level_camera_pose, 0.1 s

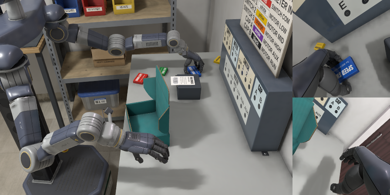R -9 691 579, 34 94 0, 94 -34 0, 70, tips 15 4 124, 21 89 125, 4 89 126, -12 90 122, -28 92 108. L 226 799 1264, 0 100 1, -97 0 -23, 65, tips 15 -7 124, 21 -87 125, 4 -88 125, -13 -86 121, -27 -83 111. Base. Camera 1614, -3 61 79, 100 4 0
R498673395534594500594466500070t500500500i500500500m500500500r500500500l500500500 L556700566500600501403500477065t500500500i500500500m500500500r500500500l500500500 B500500500

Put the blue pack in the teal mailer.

R498673395534594500594466500069 L556700566500600500403500477056t500495500i500505500m500505500r500505500l499497498
